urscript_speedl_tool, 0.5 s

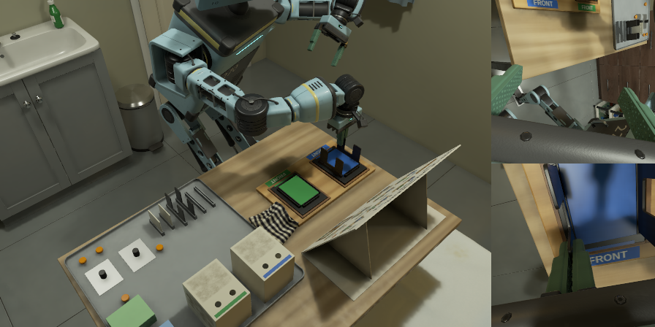R 285 950 1083, 1 100 0, -77 1 -64, 2. L 239 765 1324, -42 68 -60, -75 -63 -18, 110. Base. Camera 1029, -3 69 72, 100 4 0

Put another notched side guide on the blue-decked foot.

speedl(in_tool([0.003, 0.000, 0.014, 0.00, 0.00, 0.00]), a=5) # right
rq_move(255) # right
speedl(in_tool([0.000, 0.000, 0.000, 0.00, 0.00, 0.00]), a=5) # left
rq_move(0) # left
set_base([0.000, 0.000, 0.000])
